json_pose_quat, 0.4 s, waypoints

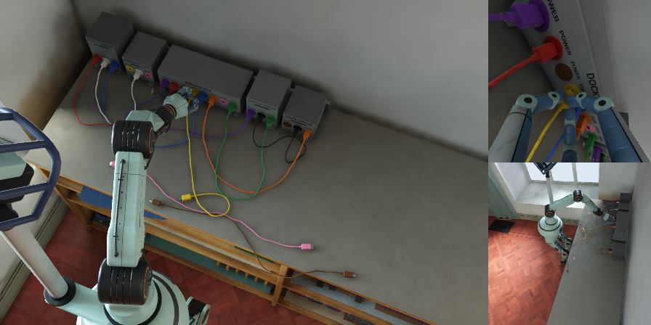R 715 157 875, 86 -10 -51, 24 -78 57, 6, tips 0 -15 145, 2 1 140, -13 8 145. Base. Camera -206 -403 2512, 41 15 -90, 36 -93 0
{"arm": {"position": [0.715, 0.157, 0.875], "rotation": [0.204, 0.828, 0.259, 0.454], "gripper": 0.006, "thumb": [0.000, -0.015, 0.145], "index": [0.002, 0.001, 0.140], "middle": [-0.013, 0.008, 0.145]}, "base": [0.000, 0.000, 0.000]}

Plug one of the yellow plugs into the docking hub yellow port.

{"arm": {"position": [0.728, 0.156, 0.875], "rotation": [0.204, 0.827, 0.259, 0.455], "gripper": 0.009, "thumb": [-0.002, 0.012, 0.128], "index": [0.000, -0.002, 0.138], "middle": [0.014, -0.020, 0.115]}}
